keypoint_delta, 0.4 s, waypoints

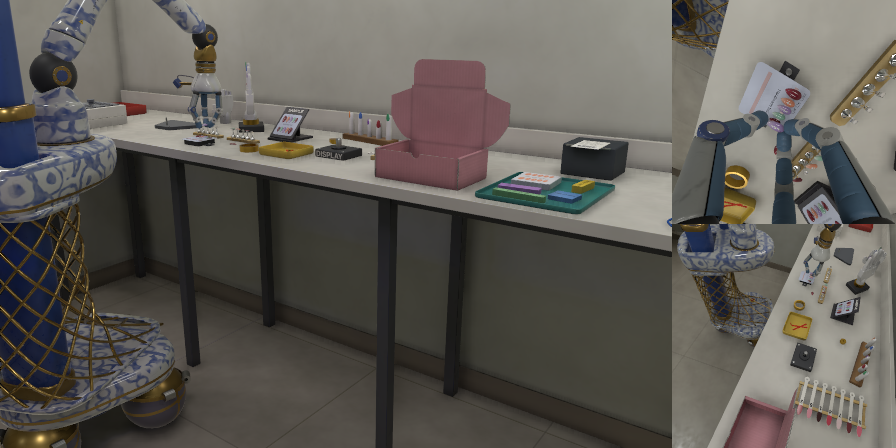R -396 291 1948, -4 100 -5, 62 6 78, 15, tips 0 -29 147, 7 5 146, -8 5 147. Base. Camera 1153, 0 30 95, 100 1 0

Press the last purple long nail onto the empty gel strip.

R468515477509502513503498507t500501500i499499499m501499500 B500500500
